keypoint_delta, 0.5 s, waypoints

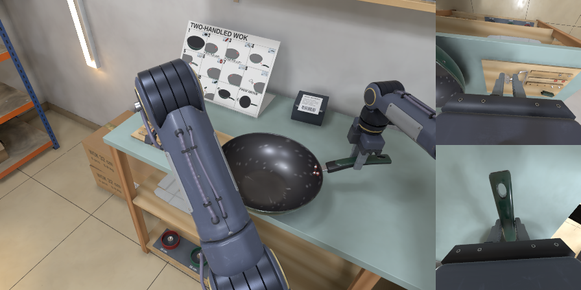R 403 630 627, 0 100 -1, -4 -1 -100, 29. L -120 644 722, 16 95 27, -86 0 51, 17. Base. Camera 746, 0 67 74, 100 0 0

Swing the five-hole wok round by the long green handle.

R500500502500500492500500508 L500501499 B500500500
